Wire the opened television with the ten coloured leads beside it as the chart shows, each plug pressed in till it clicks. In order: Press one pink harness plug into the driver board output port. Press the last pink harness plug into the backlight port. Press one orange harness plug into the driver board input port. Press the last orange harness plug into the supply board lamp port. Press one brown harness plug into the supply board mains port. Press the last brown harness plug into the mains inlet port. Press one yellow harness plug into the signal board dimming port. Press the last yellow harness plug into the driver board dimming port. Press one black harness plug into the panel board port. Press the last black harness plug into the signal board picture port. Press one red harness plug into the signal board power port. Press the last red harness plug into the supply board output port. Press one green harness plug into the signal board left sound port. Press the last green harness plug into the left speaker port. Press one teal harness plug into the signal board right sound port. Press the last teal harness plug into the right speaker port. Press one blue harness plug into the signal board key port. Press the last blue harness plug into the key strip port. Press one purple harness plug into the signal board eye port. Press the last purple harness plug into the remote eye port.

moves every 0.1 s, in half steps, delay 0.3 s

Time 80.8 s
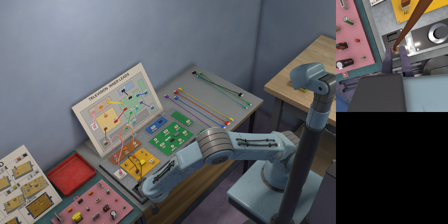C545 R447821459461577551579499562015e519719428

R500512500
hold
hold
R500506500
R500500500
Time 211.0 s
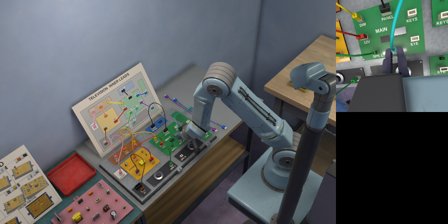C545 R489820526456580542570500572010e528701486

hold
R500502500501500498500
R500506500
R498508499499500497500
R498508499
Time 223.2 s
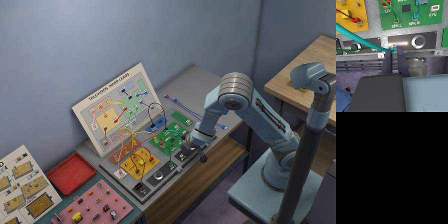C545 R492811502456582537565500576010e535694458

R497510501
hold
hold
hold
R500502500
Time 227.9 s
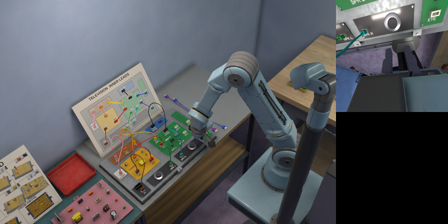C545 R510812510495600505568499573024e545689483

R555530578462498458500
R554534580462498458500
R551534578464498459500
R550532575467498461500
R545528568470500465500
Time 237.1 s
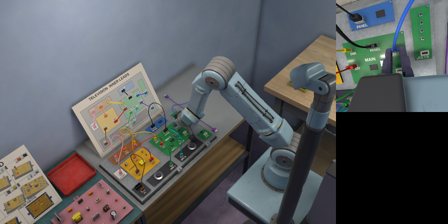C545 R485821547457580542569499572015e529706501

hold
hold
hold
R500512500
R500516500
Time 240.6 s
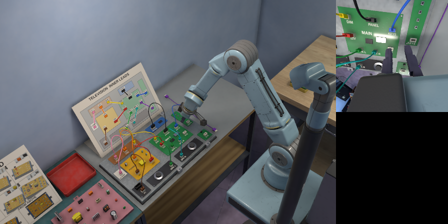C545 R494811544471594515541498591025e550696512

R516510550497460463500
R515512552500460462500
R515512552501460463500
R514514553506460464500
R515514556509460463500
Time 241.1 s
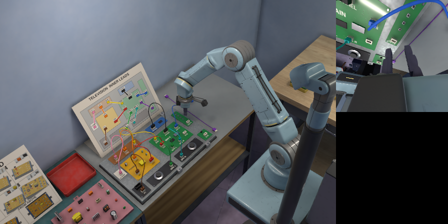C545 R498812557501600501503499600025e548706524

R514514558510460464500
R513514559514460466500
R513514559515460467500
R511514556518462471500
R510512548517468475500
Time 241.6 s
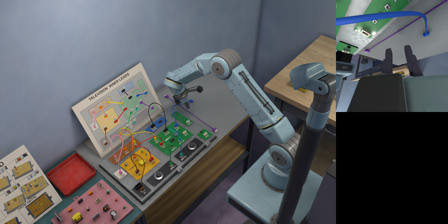C545 R502816572533594512466500594025e537717527

R507508539514474481500
R504506528510480487500
R503504518507488493500
R502502508505494496500
hold
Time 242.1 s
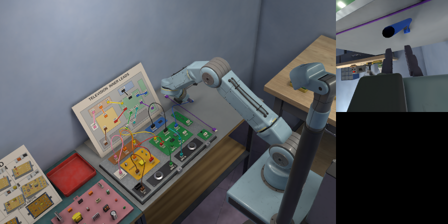C545 R505819586547580537438500578025e528726525

hold
hold
R503504507498500503497
R507512516494500506500
R512524531489500510500
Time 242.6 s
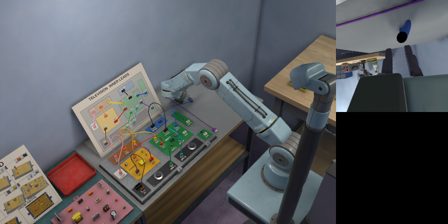C545 R506819589548577543433500574025e527727525

R514534539487498513500
R511538535490498513500
R509538524493500507500
R504532512
R504526505499500502500
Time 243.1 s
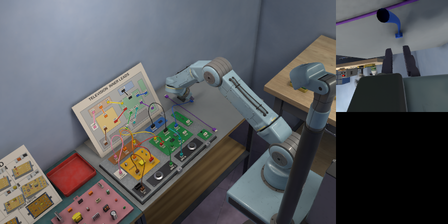C545 R508825596541583537433501574022e531729531

R502516501
R500510500
hold
hold
R500500500500500500478
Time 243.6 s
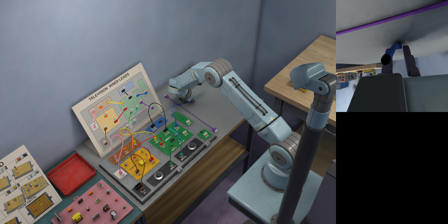C545 R509832598539585535433501574022e532735536

hold
hold
hold
hold
hold
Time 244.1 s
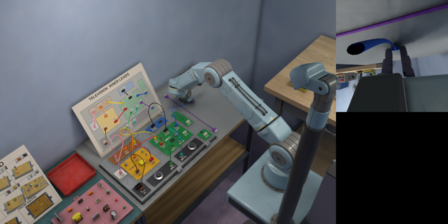C545 R509832598539585535432501574016e532735536

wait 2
R499490497
R500480493499502502500
R499468486494508506500
R498464476491516511500
R496466467486526519500
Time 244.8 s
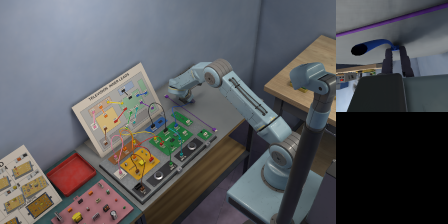C545 R509832598539585535433501574015e532734536

R494472459482536526500
R496478457481542531500
R494478456483544532500
R491476457486542534500
R490478459488542535500
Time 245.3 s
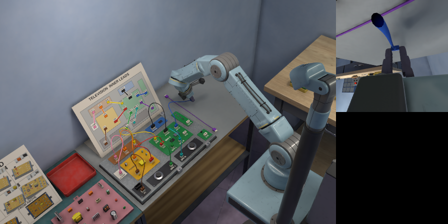C545 R508823590532593520448500585015e539726536

R493478458491542537500
R492478460493544538500
R490480459498544538500
R490486459501542536500
R491490457503542537500
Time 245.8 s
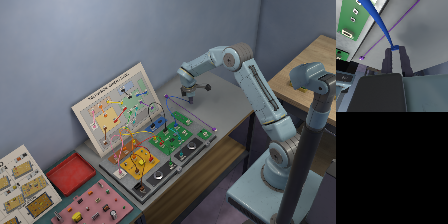C545 R506818579504600501485500599015e553715537

R494494456506542536500
R494498456509542536500
R491500457512540533500
R493500458515540533500
R494500459516540531500
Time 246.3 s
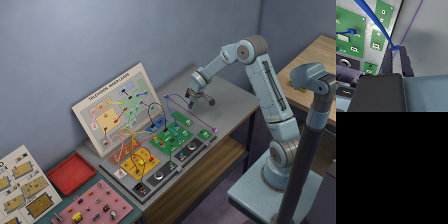C545 R504814567471595508526500597015e563704532

R494504464517538527500
R492508471517532522500
R491516485515524514500
R490522497511516509500
R489522503
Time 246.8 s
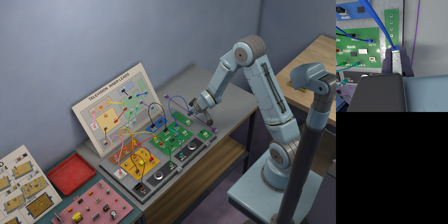C545 R502814556452581535560501580015e557699522

R492518505
hold
R499502502
hold
hold
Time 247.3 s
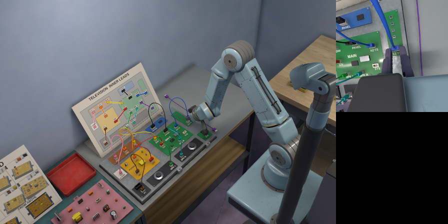C545 R500819554451574547570500572015e548704522

R498504499
R499506497
R499508497
R499508497
R500510500
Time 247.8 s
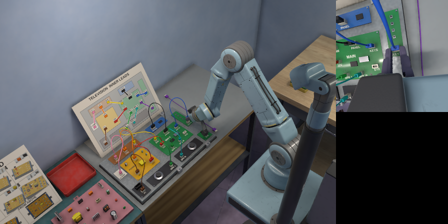C545 R499820554451574547569500572015e548704522

R500510500
R500510500
R500510500
R500510500
hold
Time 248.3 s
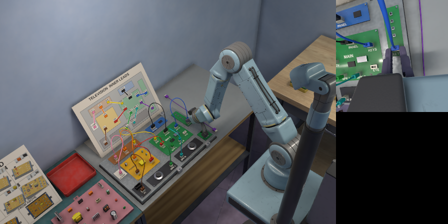C545 R500822554451574547569500572015e547706523

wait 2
R499510502
R499514502
R499516502
R499516502
hold
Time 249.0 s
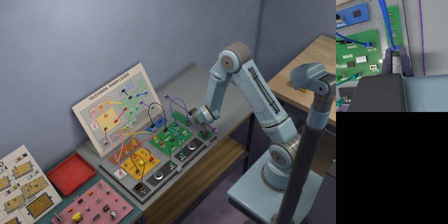C545 R500823554451573548569500572015e546707524

hold
R499508502
R499504502
hold
hold
R500500500500500500500
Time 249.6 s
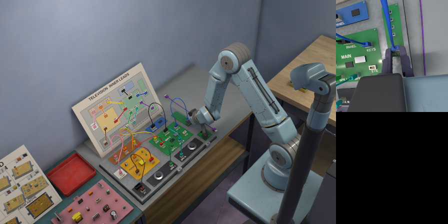C545 R500824554451573548569500572015e546708524

hold
hold
hold
R500500500500500500510
hold
hold
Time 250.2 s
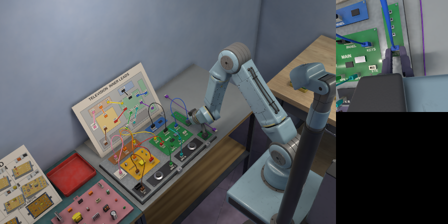C545 R500824554451573547569500572015e546708524

hold
hold
R502496497
R509486489498500496500
R519466476494502491500
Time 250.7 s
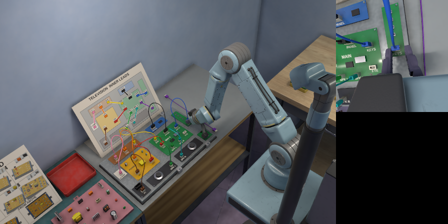C545 R500824554451573547569500572025e546708524

R529452468488502486500
R536448468479502478500
R538462476473504472500
R532486487468506469500
R525508494464506466500
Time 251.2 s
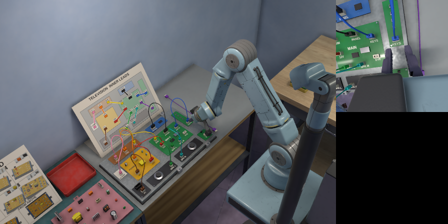C545 R504816549458580542570499571025e549700517

R522518502463504465500
R523522505461504464500e454528502
R525524506459506463500e459538524
R525526508457506462500
R525524506456504461500
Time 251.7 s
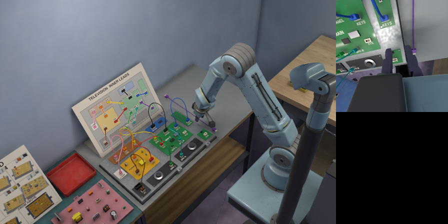C545 R512815546486598515573500568025e546694503

R525522506457504462500
R523522505456506464500
R523522505456506464500
R523520505455506466500
R523516505457506467500
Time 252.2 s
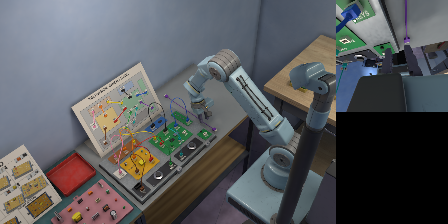C545 R519821548521595476577500564025e535707513

R518514504463504473500
R515512502469504479500
R511508502479504485500
R506504501487502490500
R503502499493500496500
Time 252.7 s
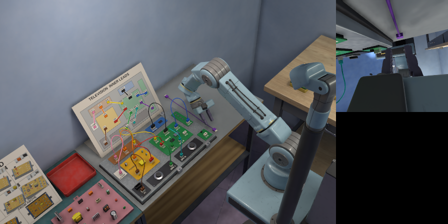C545 R525825549543570443580500560025e529728528

hold
hold
hold
R505504496
R512510488
R518518483
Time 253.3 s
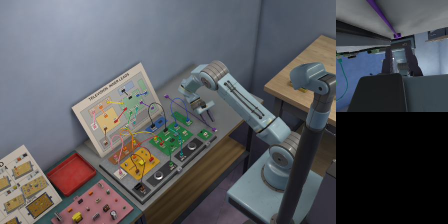C545 R526826549547562436581500559025e529735533

R519524481498502499500
R516524486
R509522494500500500500
R502516497
R500508500
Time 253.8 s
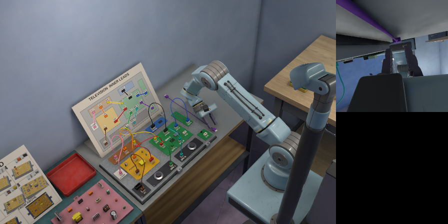C545 R529829546546561436581500559025e528735533

R500504500
hold
hold
R500500500500500500475
hold
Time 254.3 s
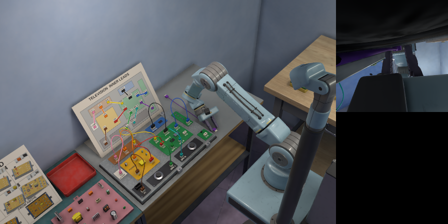C545 R530833545546561436581500559025e528737533

hold
hold
hold
hold
hold
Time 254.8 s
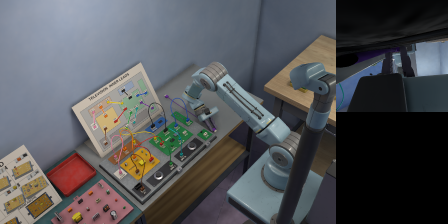C545 R530833545546561436581500559016e528737533

hold
R499482502
R497460505502500501500
R490428513507498504500
R483400520511496509500
R478382529518496513500
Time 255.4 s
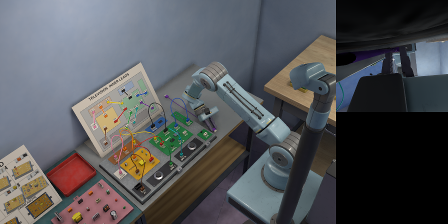C545 R530832545546561436581500559015e528736533

R476378535523496516500
R475382537525494520500e535420451
R474388535525494520500
R474408535525494520500
R474426538524494522500
